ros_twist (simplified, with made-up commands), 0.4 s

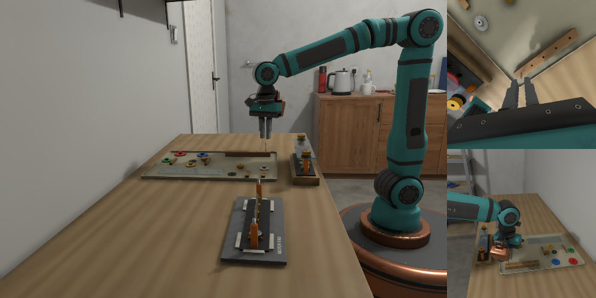R 593 -36 886, 0 0 -100, 75 -66 0, 14. Camera 871 1058 1160, -10 -96 -27, -99 12 -5

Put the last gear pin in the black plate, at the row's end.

twist: {linear: {x: 0.000, y: 0.002, z: -0.035}, angular: {x: 0.00, y: 0.00, z: 0.00}}
gripper: {position: 0.014}
